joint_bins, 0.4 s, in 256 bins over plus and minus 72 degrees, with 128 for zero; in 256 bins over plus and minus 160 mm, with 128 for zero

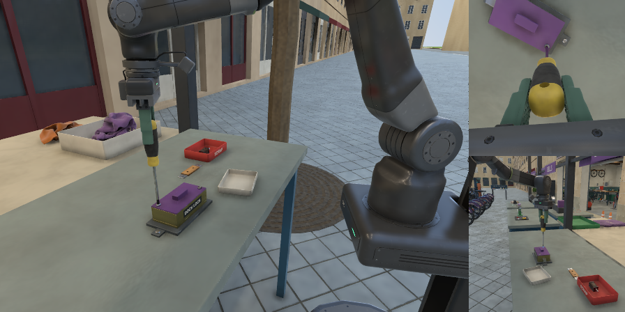R joints -19 40 61 0 77 1, 637 128 223, 2 0 -100, -30 95 0, 31. Torso joints 478. Base. Camera 364 643 404, 16 -91 -38, -99 -17 0

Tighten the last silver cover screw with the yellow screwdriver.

128 128 128 127 129 197 0 128 128 128 128
